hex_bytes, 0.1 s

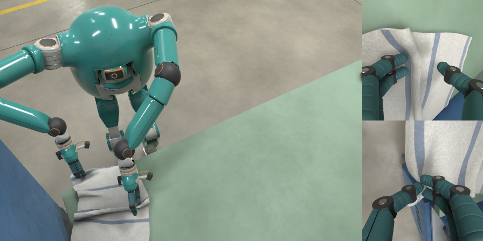R -447 1155 611, 17 93 -31, 40 -36 -84, 0, tips 0 -7 145, 12 4 146, -12 5 147. L -211 1138 461, 7 85 -53, 11 -53 -84, 44, tips 0 31 145, 12 -30 147, -12 -30 147. Base. Camera 1971, -3 80 60, 100 4 0

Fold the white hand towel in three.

8138407E87E67FC7FCFF680080080080080080080080080082983381E7D77F67FAA42800800800800800800800800800800800800
